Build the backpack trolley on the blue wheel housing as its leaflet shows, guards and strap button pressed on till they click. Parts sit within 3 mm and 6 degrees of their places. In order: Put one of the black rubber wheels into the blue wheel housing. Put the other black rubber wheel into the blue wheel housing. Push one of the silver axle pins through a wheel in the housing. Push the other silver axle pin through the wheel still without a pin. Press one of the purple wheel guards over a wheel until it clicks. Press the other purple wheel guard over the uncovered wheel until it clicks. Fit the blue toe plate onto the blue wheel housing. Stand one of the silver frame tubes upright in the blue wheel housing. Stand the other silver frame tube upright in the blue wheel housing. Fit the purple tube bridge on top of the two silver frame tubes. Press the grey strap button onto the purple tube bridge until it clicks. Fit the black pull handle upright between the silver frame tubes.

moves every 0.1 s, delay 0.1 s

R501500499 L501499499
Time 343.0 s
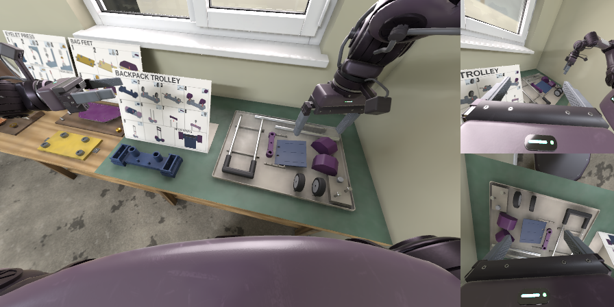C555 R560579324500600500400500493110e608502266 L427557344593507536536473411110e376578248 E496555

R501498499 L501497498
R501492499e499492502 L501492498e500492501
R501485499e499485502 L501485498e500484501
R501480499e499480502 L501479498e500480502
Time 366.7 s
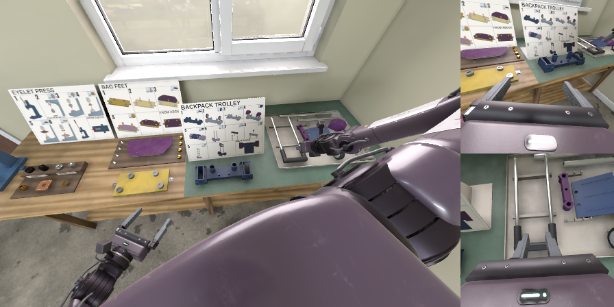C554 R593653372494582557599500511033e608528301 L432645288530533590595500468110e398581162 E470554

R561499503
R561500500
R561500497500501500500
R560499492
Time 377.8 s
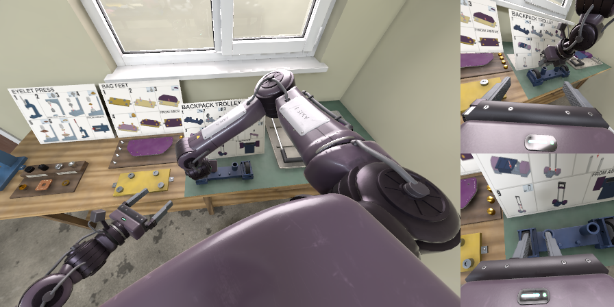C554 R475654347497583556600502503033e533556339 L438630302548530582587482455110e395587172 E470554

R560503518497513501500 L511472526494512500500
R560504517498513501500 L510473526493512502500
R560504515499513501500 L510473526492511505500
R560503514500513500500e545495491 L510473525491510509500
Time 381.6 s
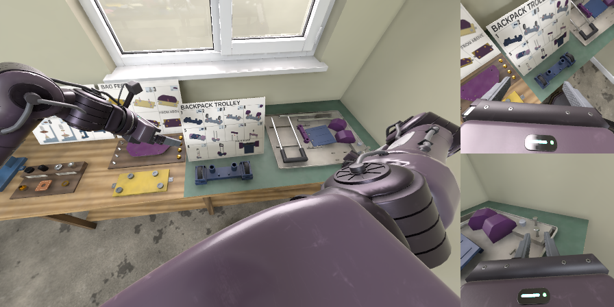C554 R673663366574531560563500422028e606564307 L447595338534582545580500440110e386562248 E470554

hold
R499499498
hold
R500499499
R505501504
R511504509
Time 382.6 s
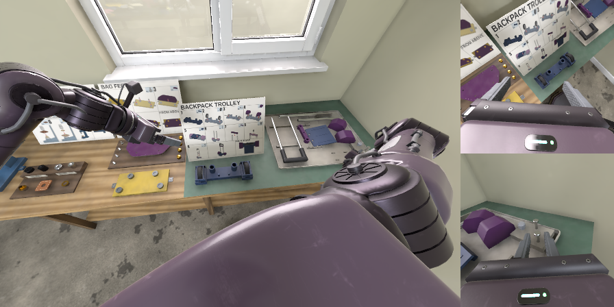C554 R679666371574531560563500422028e603570308 L447595338534582545580500440110e386562248 E470554

R505500503
hold
hold
R499499498500500500472
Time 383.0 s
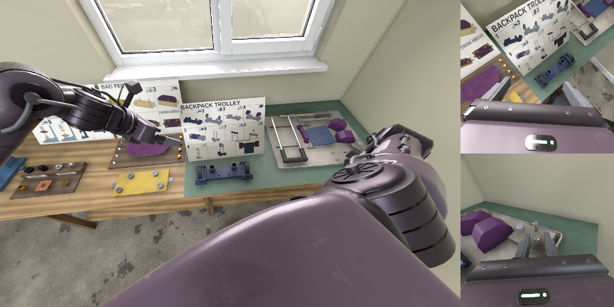C554 R681667373574531560563500422028e602574308 L447595338534582545580500440110e386562248 E470554

hold
hold
hold
hold
hold
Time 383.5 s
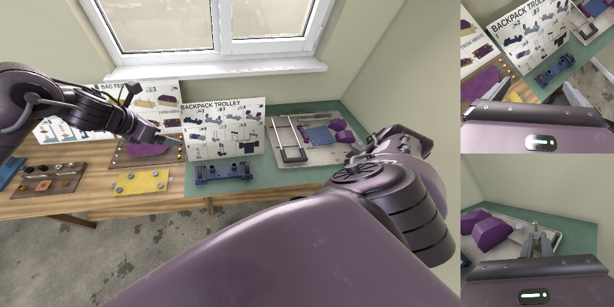C554 R681667373574531560563500422014e602574308 L447595338534582545580500440110e386562249 E470554

hold
hold
R500490499
R499482499
R499475500
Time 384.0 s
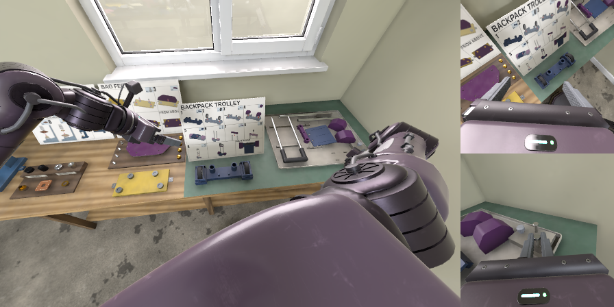C554 R681664373574531559563500422014e602572308 L447595338534583545580500440110e386562248 E470554

R495473502
R483479513502500502500
R468488525504499504500
R457494532505499504500
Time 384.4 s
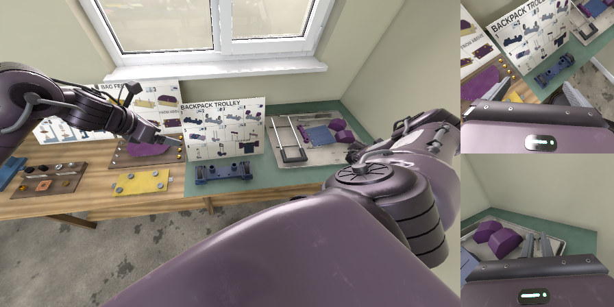C554 R676655378573531560563503422014e607561306 L447595338534582545580500440110e386562249 E470554

R452496533505500504500
R450496530506500506500
R448496524508499507500
R446496517509499509500
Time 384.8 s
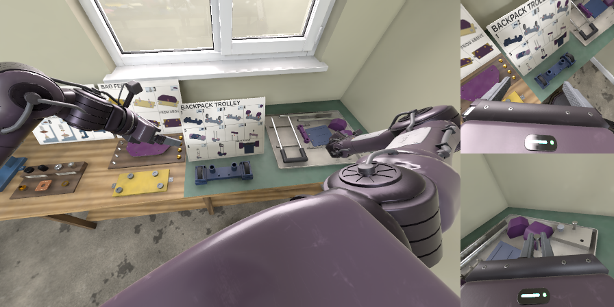C554 R655654391571532563562514423014e606560307 L447595338534583545580500440110e387562248 E470554

R443497511511500510500
R442496505512500512500
R440496500513500513500
R440496497513500514500
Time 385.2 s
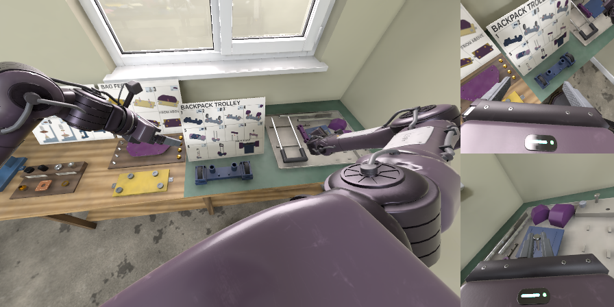C554 R630653396565533569558537427014e606560308 L447595338534582545580500440110e387562248 E470554

R439497495514501516500e494503507
R440497492515501517500e492503509
R440496491515502518500e492507508
R440497488515502520500e491510508
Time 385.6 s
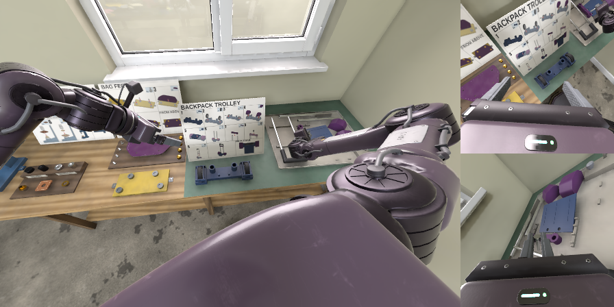C554 R603652394558533575544565438014e604560310 L447595338534582545580500440110e387562249 E470554

R441497486515503521500e487511513
R442496486516504522500
R442497485515504522500
R444497484515504522500
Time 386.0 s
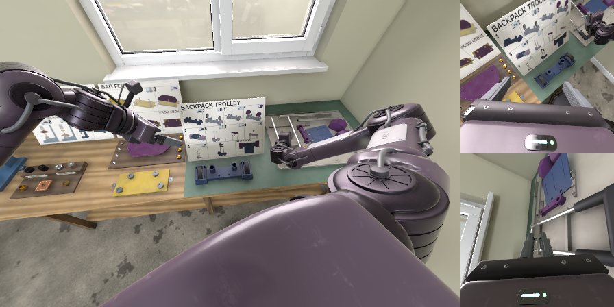C554 R577651388551533579515588454014e599565315 L447595338534582545580500440110e387562249 E470554

R445497484515506524500
R447497484514507525500
R448497483513507525500
R449496482513508526500
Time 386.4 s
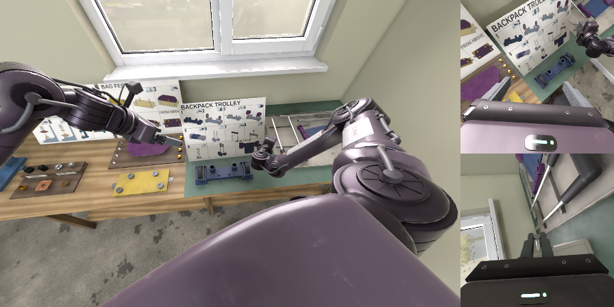C554 R553650382546533582477594474014e585568326 L447595338534583545580500440110e387562249 E470554

R450497482513508526500e467507512
R450498482512509526500e473509508
R451497482511509526500e475513504
R453498482510510526500e478516501
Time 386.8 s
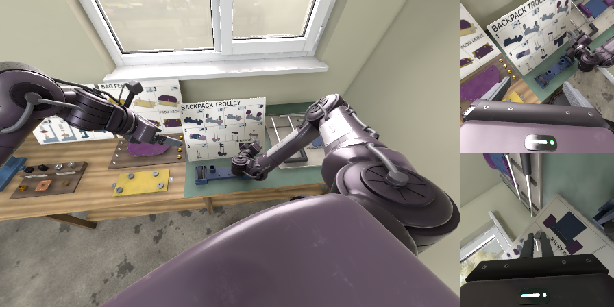C554 R531649375543536583440580497014e569570333 L448595338534582545580500440110e387562249 E470554

R455498483510511526500e479518499
R456498484509512527500e477519498
R457498484508513527500e473518498
R458499483507513526500e473518496
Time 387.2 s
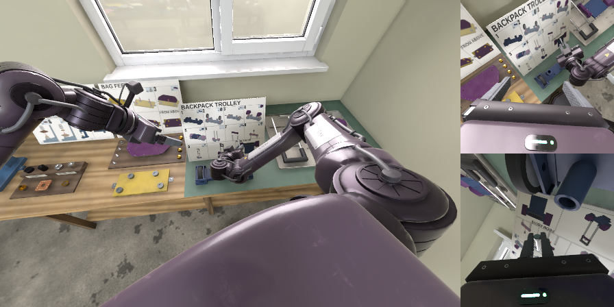C554 R511649368542541581415549520014e559577333 L448595338534582545580500440110e387561249 E470554

R458499483507513526500e474518494
R458499483507513526500
R458499483506514526500
R459498483505515526500e477519488
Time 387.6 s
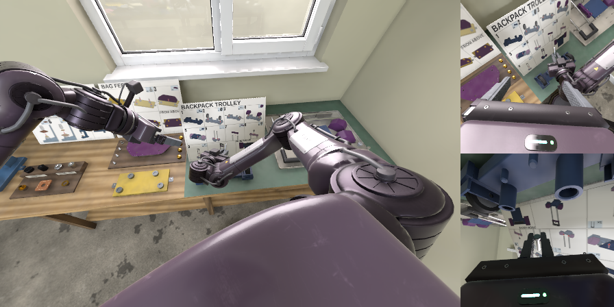C554 R492649361541549577410510542014e547584331 L448595338534582545580500440110e387562249 E470554

R460499483504515525500e481522485
R461500483504516524500e479521484
R461500482503517524500e475519483
R461499482501517524500e473516482
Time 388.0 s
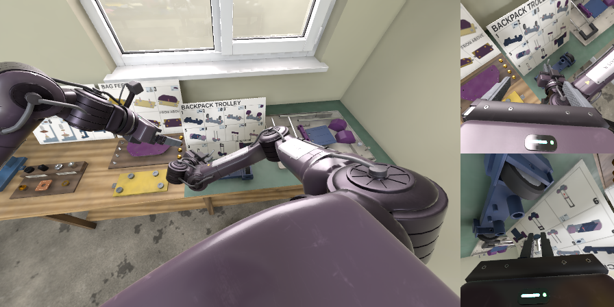C554 R474649353538560570426474562014e537592326 L448595338534582545580500440110e387562249 E470554

R461499482501518524500e471513481
R461500481500519524500e469511480
R462501481499518523500
R467503484500516521500
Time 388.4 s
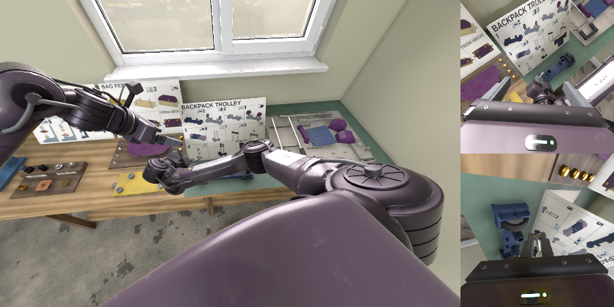C554 R456649346533573560461453579014e524597318 L448595338534582545580500440110e388562249 E470554

R473508487500514518500
R481515491500510513500
R490521494500506508500
R498527497
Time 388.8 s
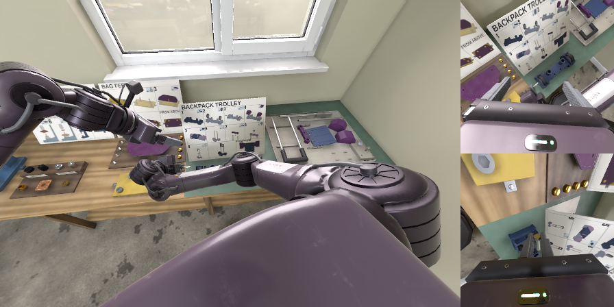C554 R445655341526580554488447584014e515601309 L448595338534582545580500440110e388562249 E470554

R503530499
R505529499
R505525499
R504515500
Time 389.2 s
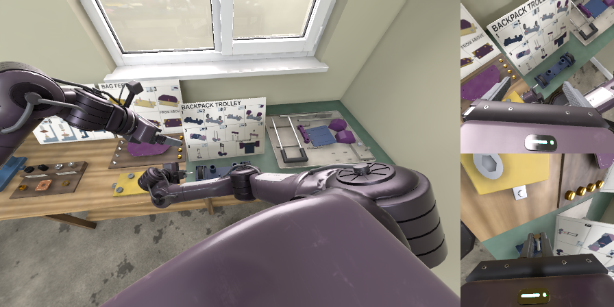C554 R446668340525581553490447584014e514607300 L448595338534582545580500440110e388562249 E470554

R503504500
R503499500
hold
R503499499
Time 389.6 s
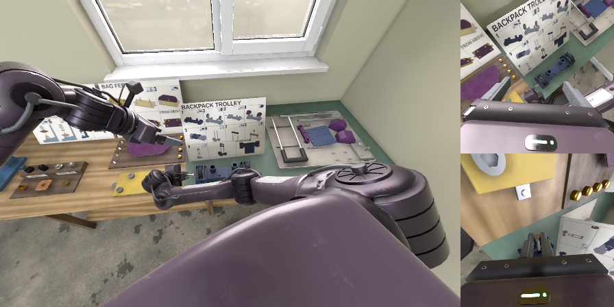C554 R447670341525581554490447584014e514609298 L448595338534582545580500440110e388562249 E470554

R503499499
R503499500
R502499500500501500500
hold
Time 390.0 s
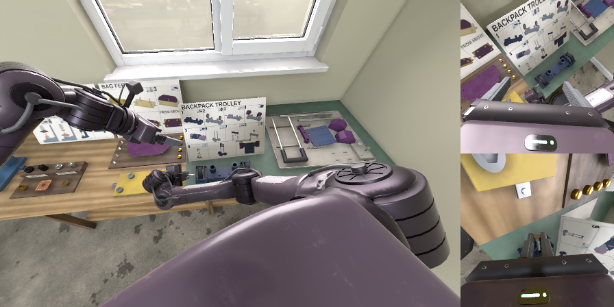C554 R448670341525581554490447584014e515609298 L448595338534582545580500440110e388562249 E470554

hold
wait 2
R503499500
hold
hold
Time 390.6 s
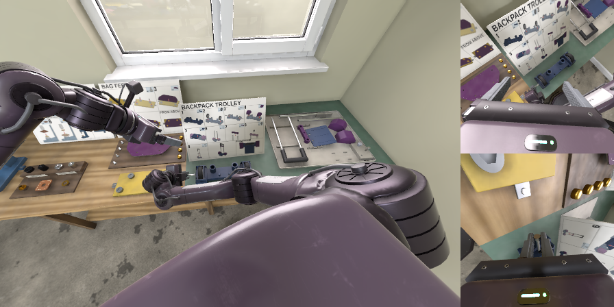C554 R448670341525581553490447584014e515609298 L448595338534582545580500440110e388562249 E470554

hold
R503497500
R505496500500501499500
hold
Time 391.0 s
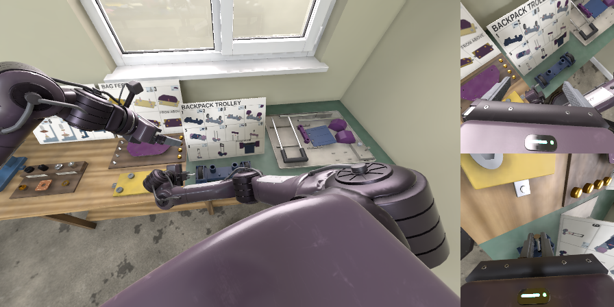C554 R449670341526581553490447584014e515609299 L448595338534582545580500440110e388562249 E470554

R503498500
hold
R502499499
R502499499
hold
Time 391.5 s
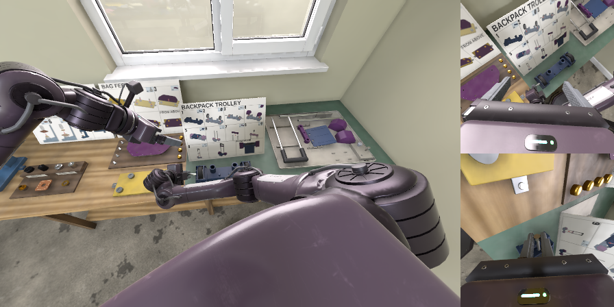C554 R449670341527580553490447584014e516609300 L448595338534582545580500440110e388562249 E470554

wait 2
R502500500500499501500
R502502501500499502500
R503501501500499502500
hold
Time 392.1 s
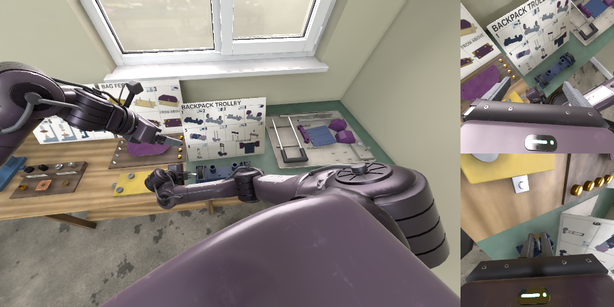C554 R450670341525581553490447584014e517609299 L448595338534582545580500440110e388562249 E470554

R502499499
hold
hold
hold
R502499499
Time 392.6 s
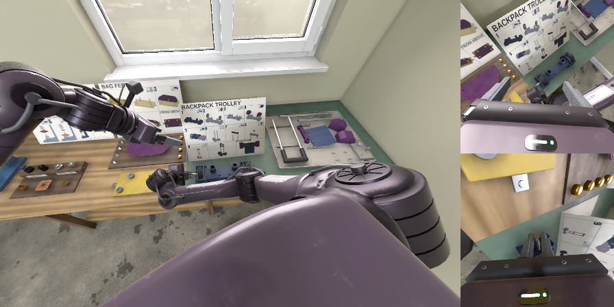C554 R450671342524581553490447584014e518610300 L448595338534582545580500440110e388562249 E470554

R504499499500501500500
R505499500
R506499500
R506499500
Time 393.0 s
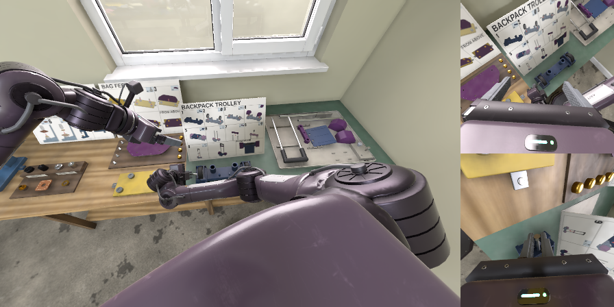C554 R451671342525581553491447585014e518610300 L448595338534582545580500440110e388562249 E470554

R506499500
R507499500
R507499500
R507499500
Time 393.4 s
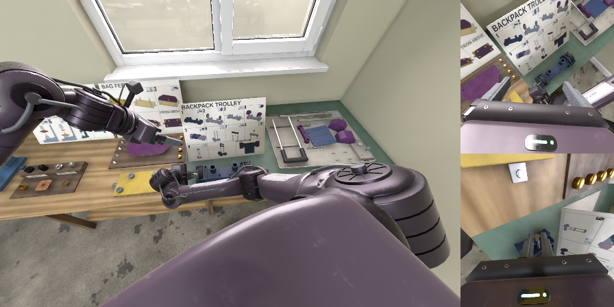C554 R453670342525581553491447584014e520610301 L448595338534582545580500440110e388562249 E470554

R505499500
hold
hold
hold
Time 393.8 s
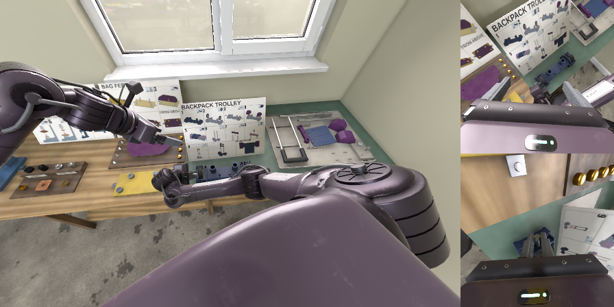C554 R455671342525581553491447585014e522610302 L448595338534582545580500440110e388562249 E470554

R501499499500500501510
hold
hold
hold
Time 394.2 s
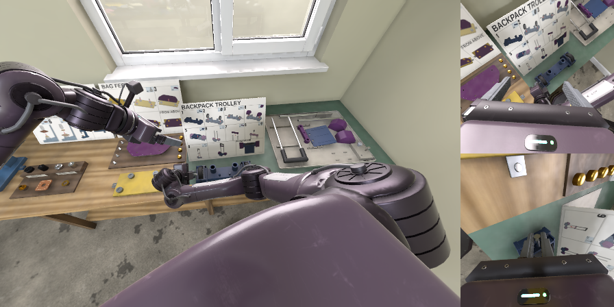C554 R455671342524581553491447585021e522610302 L448595338534582545580500440110e388562249 E470554

hold
hold
R498498499
R494498498
R491498497
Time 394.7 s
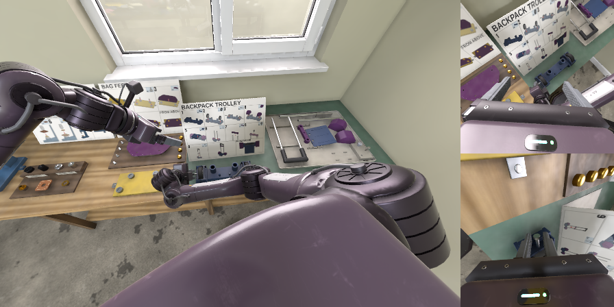C554 R454670342524581553491447585024e522610302 L448595338534582545580500440110e388562249 E470554

R490498497
R492498497
hold
hold
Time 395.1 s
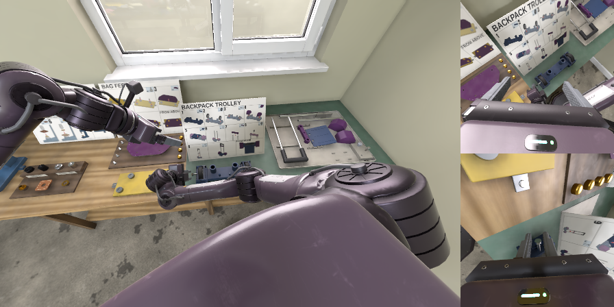C554 R450670341524581553491447585024e518610300 L448595338534582545580500440110e388562249 E470554

R501498500500500500477
hold
R501499499
hold
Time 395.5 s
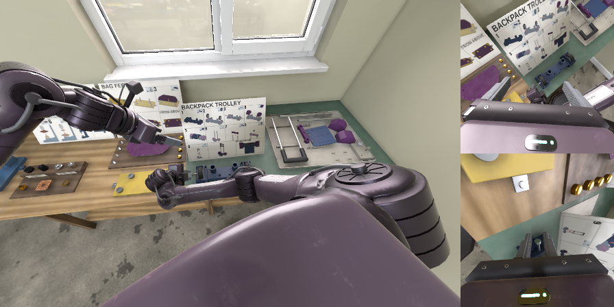C554 R450670341524581553491447585024e517609300 L448595338534582545580500440110e388562249 E470554

hold
hold
R502499500
R504499500
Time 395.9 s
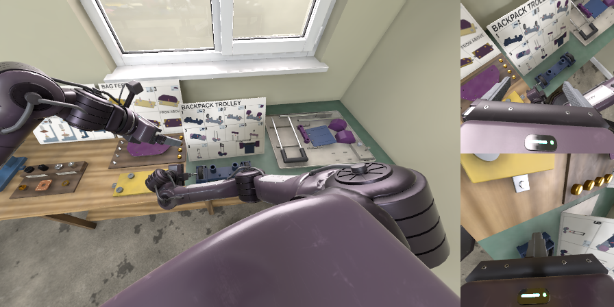C554 R450670341524581553491447585000e517609300 L448595338534582545580500440110e388562249 E470554

R507499500
R508499500
R509499500
R509499501
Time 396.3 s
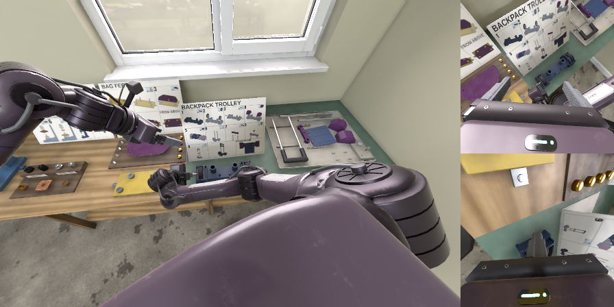C554 R452670341524581553491447585000e519610301 L448595338534582545580500440110e388562249 E470554

R508499501
R508499500
R508499500
R507499500
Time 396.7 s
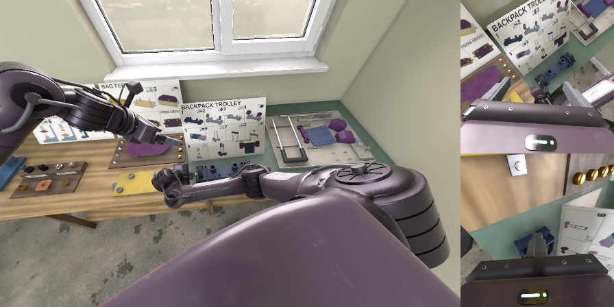C554 R455670341524581553491447585000e522610303 L448595338534582545580500440110e388562249 E470554

R505499500
hold
hold
R497498499
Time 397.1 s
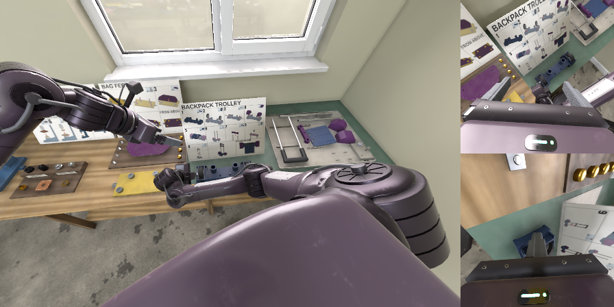C554 R457670342524581553491447585000e524610304 L448595338534582545580500440110e388562249 E470554

R493494499
R492484498
R495474499
R497468499
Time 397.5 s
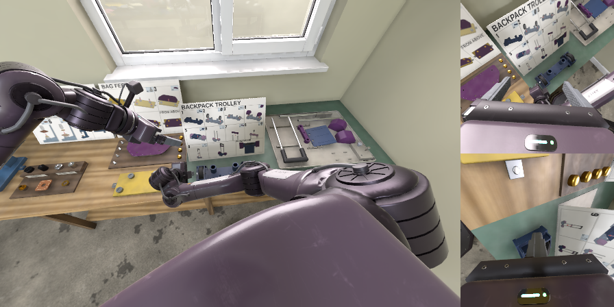C554 R454666341524581553491447585000e522608305 L448595338534582545580500440110e388562249 E470554

R498466499
R499470499
R500476499e501491510
R500486499e502497504
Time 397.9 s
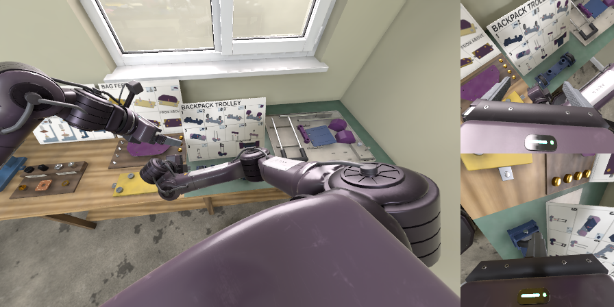C554 R452652341524581553491447585000e521601313 L448595338534582545580500440110e388562249 E470554

R501494500
hold
hold
R501500499
hold
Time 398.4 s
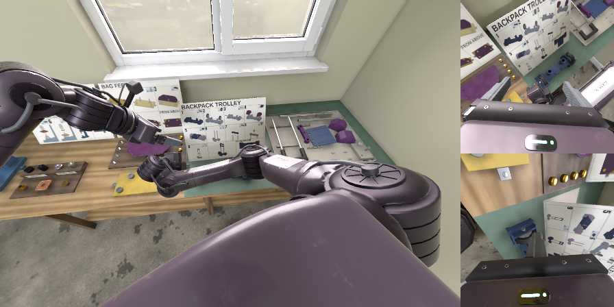C554 R452650341524581553491447585000e522600315 L448595338534582545580500440110e388562249 E470554

hold
R501500499
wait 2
R501499499
hold
B500497500
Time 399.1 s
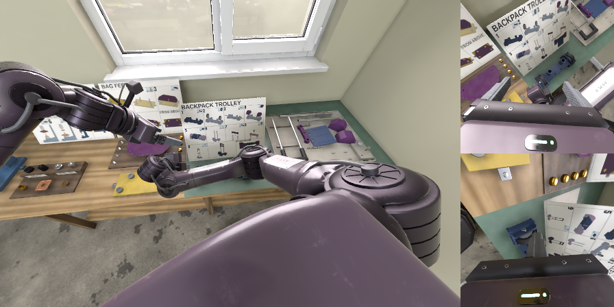C554 R452650341524581553491447585000e522600314 L448595338534582545580500440110e388562249 E470554

B498488500
B496476501
B494464501
B492454501
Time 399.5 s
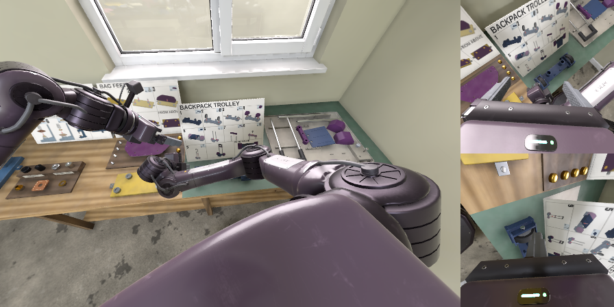C554 R453650341525581553491447585000e525600315 L449595339535582545580499440110e390562250 E470554

B490446501
B490441502
B490439502
B490440501
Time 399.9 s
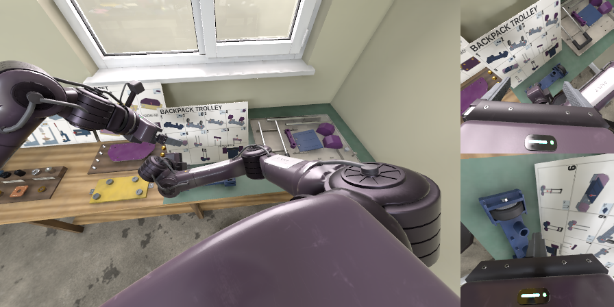C554 R453650341524581553491447585000e523600315 L448595338534582545580500440110e388561249 E470554

B490443501
B491449501
B493457501
B494467501
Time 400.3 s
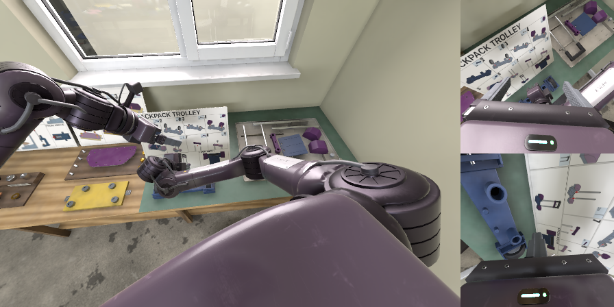C554 R452650341524581553491448585000e521600314 L448595338534583545580500440110e387562248 E470554

B496478501
B499491501
hold
hold
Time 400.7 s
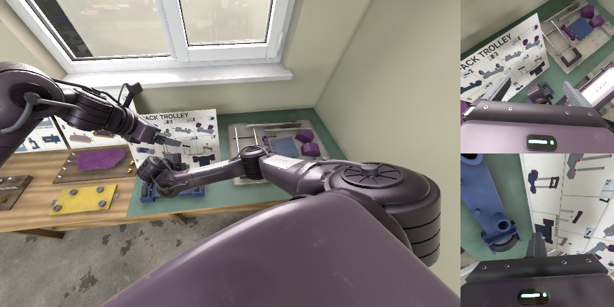C554 R451650341524581553491448585000e520600314 L447595338534583545580500440110e386562248 E470554

hold
hold
hold
hold
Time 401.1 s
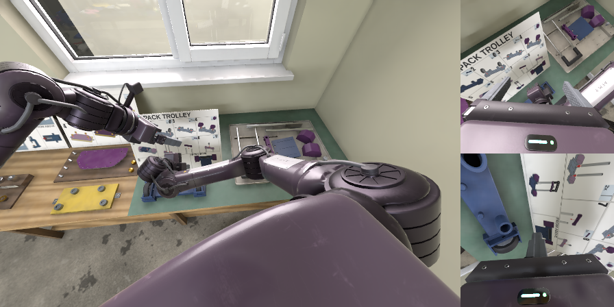C554 R453650341524581553491447585000e523600315 L448595338534582545580500440110e388562249 E470554

hold
hold
hold
R507499502501497497528
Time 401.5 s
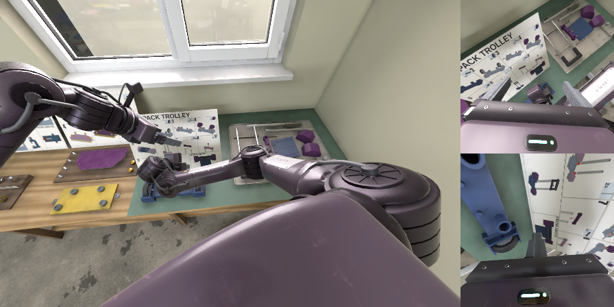C554 R452650341524581553491447585000e522600314 L448595338534582545580500440110e388562249 E470554

R515499507501493493500
R526499513502488487500
R535500517503484482500
R540500519503482479500
